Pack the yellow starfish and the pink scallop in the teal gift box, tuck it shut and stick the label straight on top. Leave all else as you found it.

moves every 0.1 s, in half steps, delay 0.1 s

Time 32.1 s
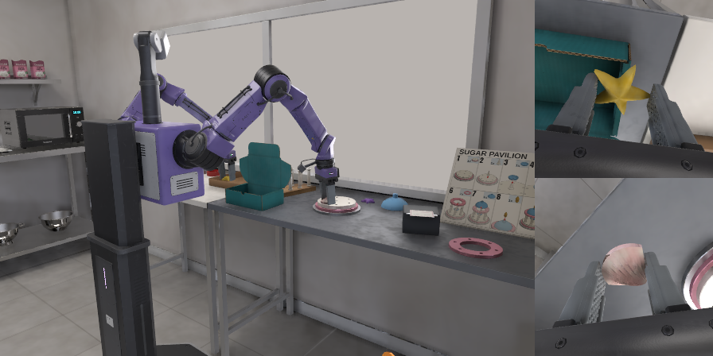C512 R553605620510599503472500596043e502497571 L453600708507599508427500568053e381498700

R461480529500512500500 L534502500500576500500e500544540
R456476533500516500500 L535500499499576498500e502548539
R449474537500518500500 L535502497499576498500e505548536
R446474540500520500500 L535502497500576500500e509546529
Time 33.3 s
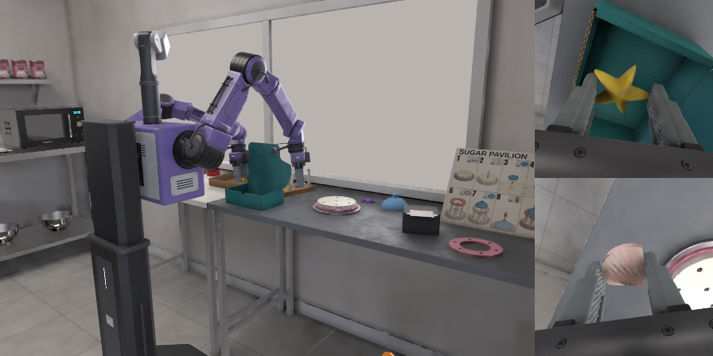C512 R527592638511599500503500600043e483486585 L470603708509599494552500585053e386519713

R449474539500518500500 L523584505
R454478535501516502500 L516594505
R461480529501512502500 L508586504
R467484523501512502500 L503568503
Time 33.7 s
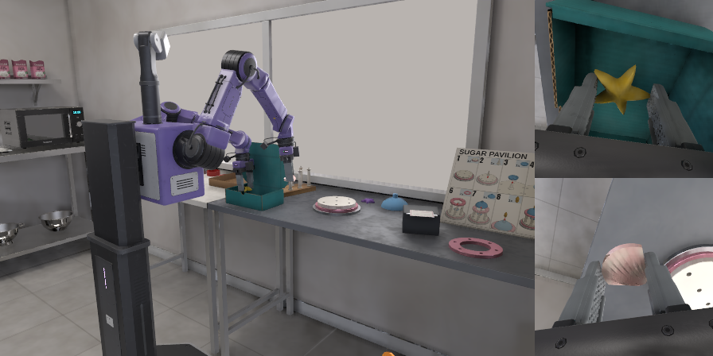C512 R518588645511599499514500599043e476483589 L473615709508599493564500577053e392528714

R474486519500508500500 L501550502
R480490515500506500500 L501536502500500500500e505524503
R488494510500504500500 L500524500
hold
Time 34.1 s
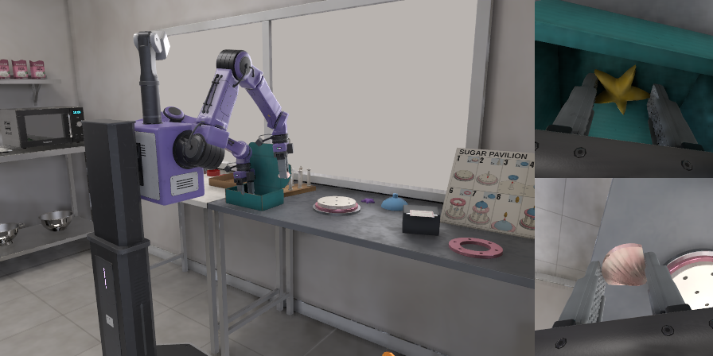C512 R514585649510599498519500598043e472483591 L474625709508599494564500577053e394533714

hold
R499500498
hold
hold
L500500500500500500515
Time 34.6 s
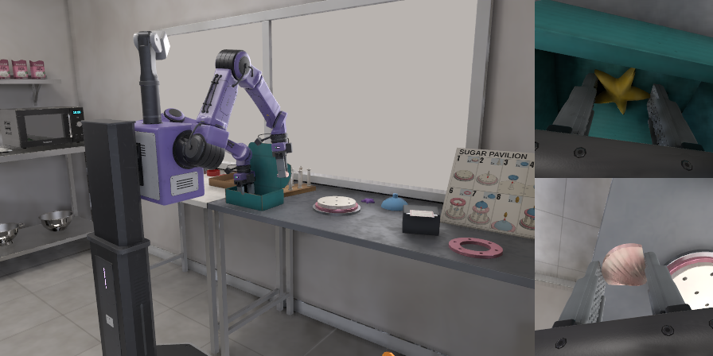C512 R513585649510599498520500598043e472483591 L474626709508599494564500577053e394534714

hold
hold
hold
L500490500
L500472500
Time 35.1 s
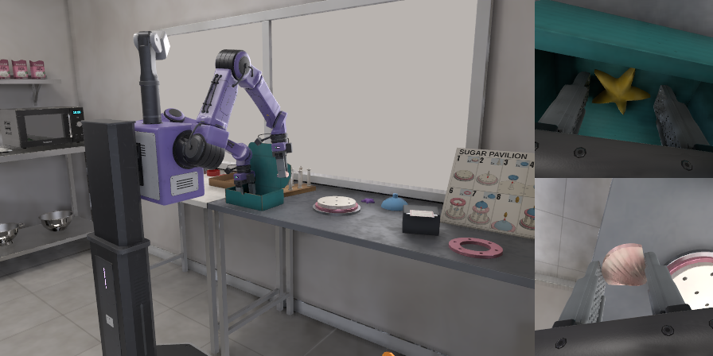C512 R513585649510599498520500598043e472483591 L474626709508599494564500577068e394534714

R493504513500504500500 L497448499
R481510533500510500500 L496426495
R466522565500520500500 L491404497e469452501
R451534597500530500500 L484388503497500499500
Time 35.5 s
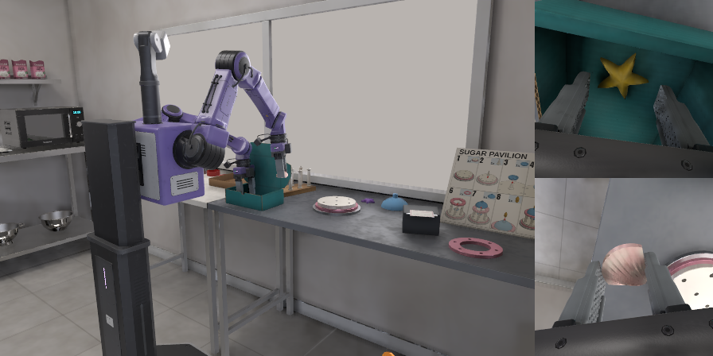C512 R511586652510599497523500597043e471483593 L474617709508599494563500577068e393530714

R440544622500538500500 L469378520494500495500
R431548635502540499500e486560603 L454376540491500492500
R427550640502542499500e510572593 L440378557490500488500
R427552640502544499500e530584583 L432380565488500487500
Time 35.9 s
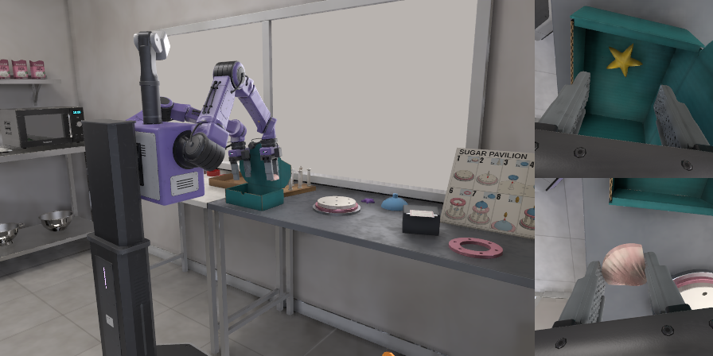C512 R501593671509599495543501590043e467490609 L468598713511599491563500577068e383521715

R437560627502540499500e531592578 L435384575487502485500
R453576603502532499500e530594568 L443392587485502486500
R472594570502520499500e522590558 L473422594487502485500
R490606541e521582546 L514468598487500485500
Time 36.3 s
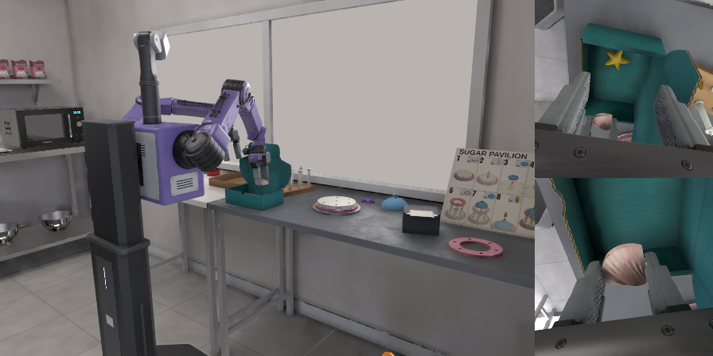C512 R491604691508599492561501579043e471505623 L458578725520597484564500577068e366518718

R502604520e525572532 L543508589488500489500
R509590508e526560521 L551524570491500490500
R508570504 L540524546
R503552501 L522514523
